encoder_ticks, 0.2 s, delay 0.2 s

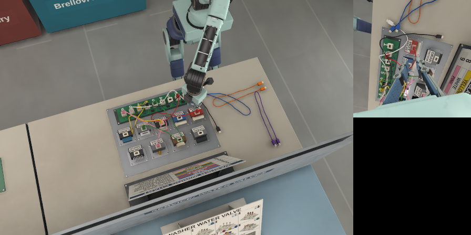R joints 6 33 -28 93 19 62 22, 488 -217 175, -3 5 -100, 88 47 0, 24. Torso joints 390. Base. Camera 1022 -540 1550, -33 15 -93, 34 94 3
2119,2421,1731,3109,2261,2749,2298,24,390,0,0,2048

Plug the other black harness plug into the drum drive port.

2054,2366,1820,3249,2208,2464,2017,24,391,0,0,2048
